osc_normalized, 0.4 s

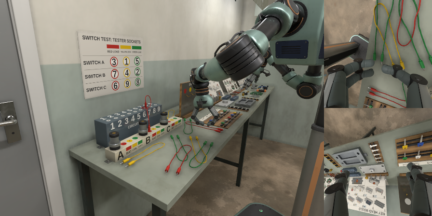R 429 -294 223, 42 -15 -89, -6 98 -19, 126, tips 0 -75 146, 12 74 147, -12 74 147. L 259 359 104, -15 -8 -98, 86 48 -18, 14, tips 0 16 130, 12 -15 131, -12 -15 131. Base. Camera -279 1000 420, 78 -56 -28, -58 -81 1

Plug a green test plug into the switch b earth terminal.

[-0.002, 0.004, 0.002, 0.000, 0.000, 0.000, -1.00, 0.000, 0.000, 0.000, 0.000, 0.000, 0.000, 0.000, 0.000, 0.000, -0.002, 0.004, 0.000, 0.000, 0.000, 0.000, 0.78, 0.000, 0.000, 0.000, 0.000, 0.000, 0.000, 0.000, 0.000, 0.000, 0.000, -0.005, -0.043]
